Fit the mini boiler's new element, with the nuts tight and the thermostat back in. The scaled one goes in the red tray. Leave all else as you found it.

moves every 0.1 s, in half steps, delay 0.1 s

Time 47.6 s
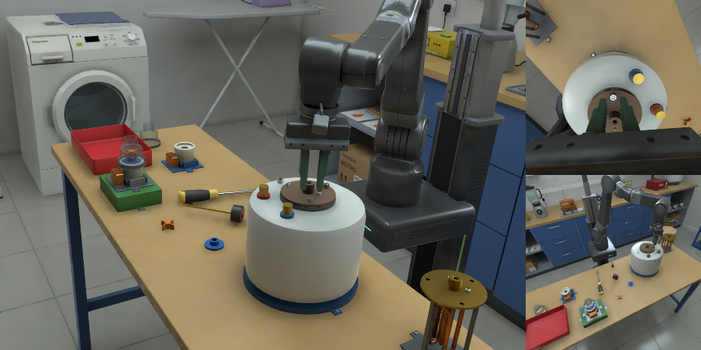C524 R532615495500600500400500498019e581530569

hold
hold
R501514502
R501528502500498500500
R501530502
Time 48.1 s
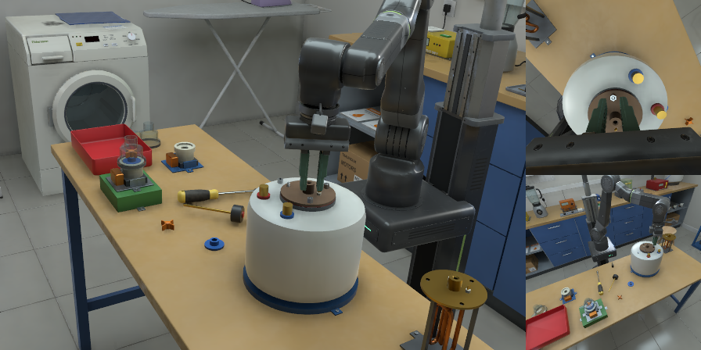C524 R532617495500600500400500499019e581530568

R500522504
R500512504
hold
hold
R501498502500500500481
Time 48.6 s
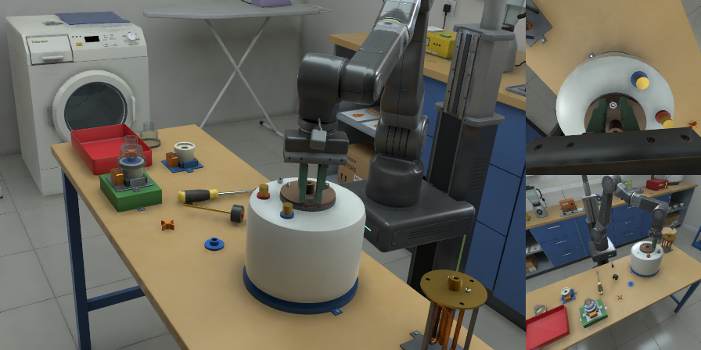C524 R532621495500600500400500498019e581531567

hold
hold
hold
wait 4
R500498504500452500500
R500498504500404500500
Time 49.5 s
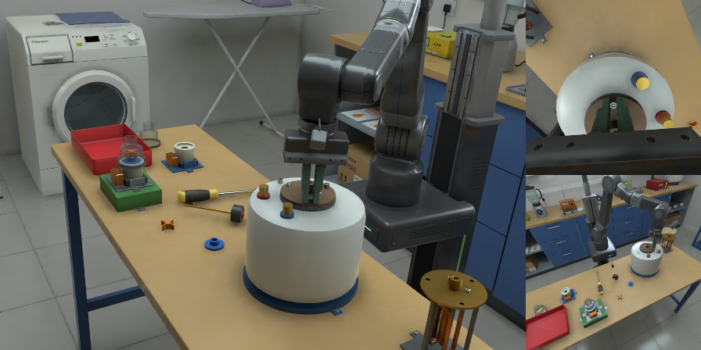C524 R532621495500600500400500494009e581531567

R500498504500386500500
R500498504500386500500
R500498504500386500500
R500498504500384500500
R499498503500384500500
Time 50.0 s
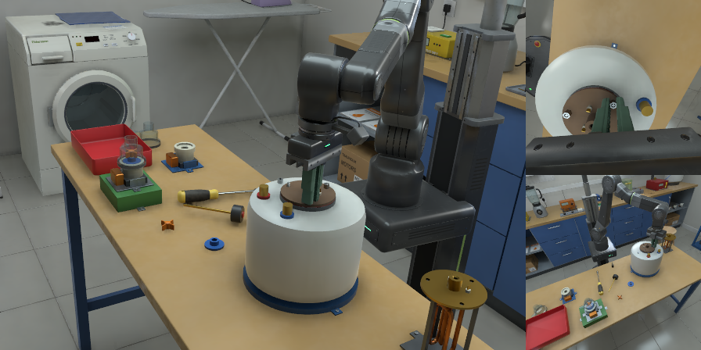C524 R532621495500600500457500410009e581531568

R499498503501386502500
R499498503501386502500
R499498503500384500500
R499498503500384500500
R499498503501384502500
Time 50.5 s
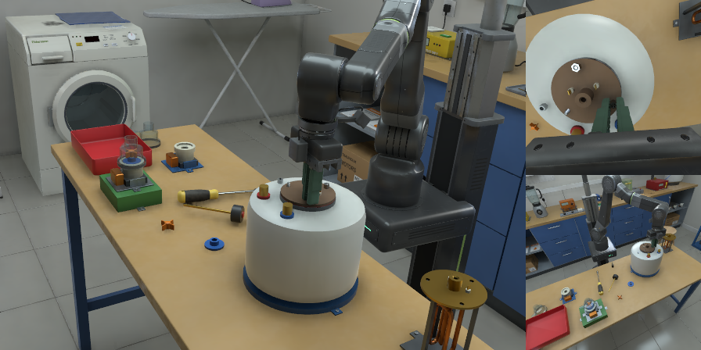C524 R532621495500600500560500420009e581531567

R499498503501384502500
R499498503500386500500
R499498503500386500500
R499498503500384500500
R499498503500384500500
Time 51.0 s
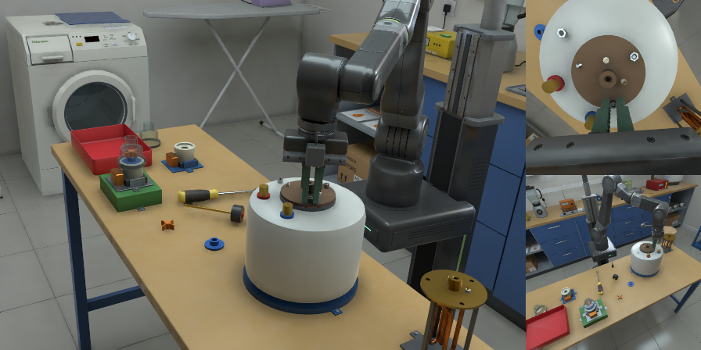C524 R532621495500600500599500516009e581531567

R501498502498384501500
R501500502498384501500
R502500503500386500500
R500500504500386500500
R500500504500384500500
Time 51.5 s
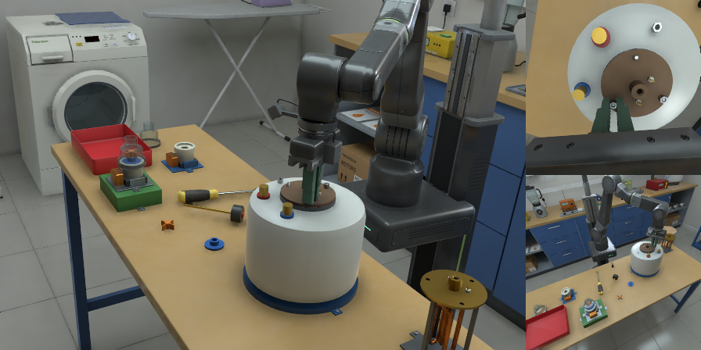C524 R532621495500600500532500595009e581531567

R500500504500384500500
R500500504500384500500
R500500504500386500500
R502500503500394500510
R502500503500432500507
